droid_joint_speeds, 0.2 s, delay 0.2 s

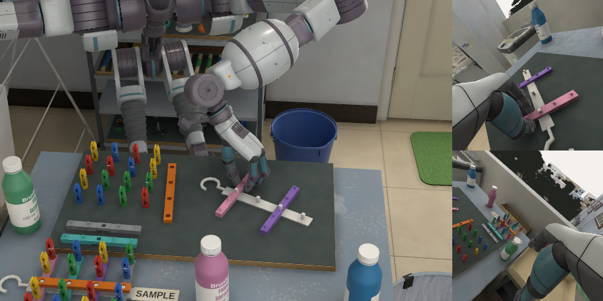R joints 153 82 -66 111 -87 103 -151, 550 -479 363, 0 0 -100, 100 0 0, 119, tips 21 -14 152, 30 130 154, 6 130 155. L joints 150 28 -113 108 74 -93 125, 763 83 39, 4 0 -100, -67 -74 -2, 13, tips 22 -41 153, 31 -73 155, 6 -75 154. Torso joints 281. Camera 2087 -288 1240, -76 19 -63, 25 97 -1

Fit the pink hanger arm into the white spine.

[0.00, 0.00, 0.00, 0.00, 0.00, 0.00, 0.00, 0.00, 0.000, 0.000, 0.000, 0.000, 0.000, 0.000, 0.000, 0.000, 0.000, 0.01, 0.00, 0.00, 0.00, 0.00, 0.00, 0.00, 0.87, -0.002, 0.015, 0.003, 0.000, -0.014, 0.003, 0.000, -0.008, 0.000, 0.000]
